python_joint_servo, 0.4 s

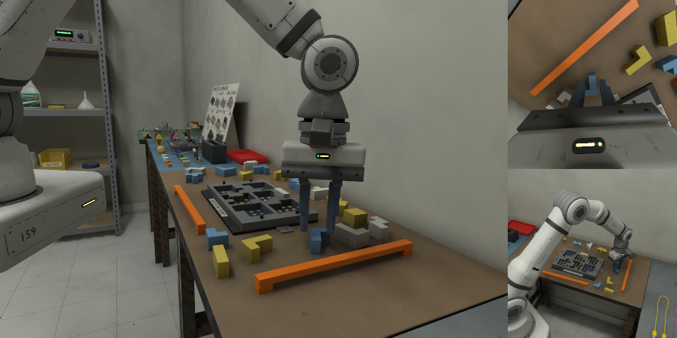R joints 3 39 94 0 47 91, 639 -31 45, 0 -1 -100, -100 6 0, 27. Torso joints 437. Camera 583 -454 221, -9 97 -22, 99 10 2
arm.servo_j([0.051, 0.685, 1.637, -0.008, 0.815, 1.589])
arm.gripper.move(0.027)
torso.move(0.437)

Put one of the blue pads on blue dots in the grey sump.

arm.servo_j([0.051, 0.711, 1.641, -0.008, 0.785, 1.590])
arm.gripper.move(0.011)
